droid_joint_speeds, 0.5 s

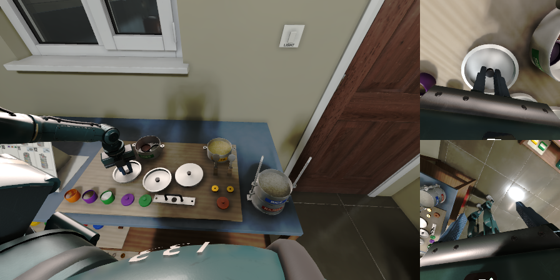R joints 140 92 -110 127 -72 114 -112, 281 -381 380, 0 1 -100, -48 -88 -1, 110. L joints 83 75 -125 81 95 -48 55, 369 531 27, 0 1 -100, 77 -64 0, 18. Torso joints 481. Base. Head 23 43. Camera 106 32 614, 67 29 -68, 39 -92 0

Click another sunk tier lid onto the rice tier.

[0.00, 0.00, 0.00, 0.00, 0.00, 0.00, 0.00, 0.00, 0.15, 0.14, 0.07, 0.15, -0.10, -0.21, 0.04, 1.00, 0.000, 0.000, 0.000, 0.000, 0.00, 0.00]
